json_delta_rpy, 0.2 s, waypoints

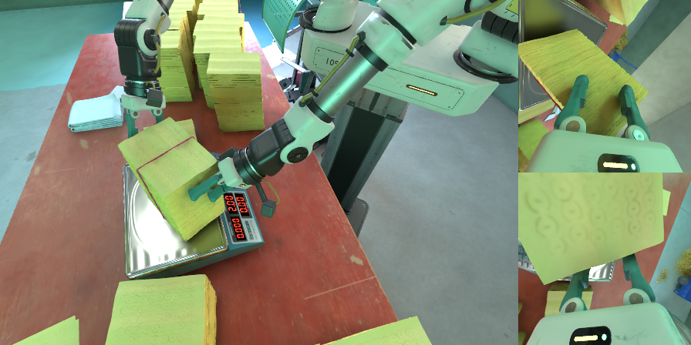R 511 -386 286, 46 20 -87, 88 -23 42, 45. L 553 -197 271, 59 -58 -56, 59 -15 79, 45. Camera 743 24 708, -52 -29 -80, -51 86 2

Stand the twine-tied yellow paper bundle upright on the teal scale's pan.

{"right": {"position": {"x": 13.7, "y": -38.3, "z": -15.7}, "rotation": {"roll": 0.5, "pitch": -0.6, "yaw": 0.6}}, "left": {"position": {"x": 7.6, "y": -57.5, "z": -9.9}, "rotation": {"roll": -0.6, "pitch": -0.6, "yaw": -1.4}}}
